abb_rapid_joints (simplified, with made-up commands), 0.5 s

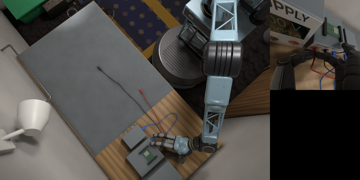R joints -27 60 21 90 88 -56 9, 788 397 50, 66 -31 -69, 2 -91 42, 4, tips 0 -16 159, 30 95 176, 0 11 161, -30 95 176. Torso joints 474. Camera 831 187 1207, -13 -14 -98, -74 67 0
MoveAbsJ [-26.9,59.7,21.2,89.9,87.5,-55.9,8.9], v10, fine, tool0;
g_MoveTo 3.5;
Set_thumb [0.0,-15.6,158.9];
Set_index [30.3,94.7,175.9];
Set_middle [0.0,11.3,161.2];
Set_ring [-30.3,94.9,176.0];
Set_torso [474.3];

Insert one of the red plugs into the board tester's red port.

MoveAbsJ [-26.7,59.9,21.0,89.2,87.2,-55.5,8.4], v20, fine, tool0;
g_MoveTo 0.0;
Set_thumb [0.0,9.3,138.9];
Set_index [30.3,94.3,176.4];
Set_middle [0.0,-25.9,130.3];
Set_ring [-30.3,94.5,176.4];
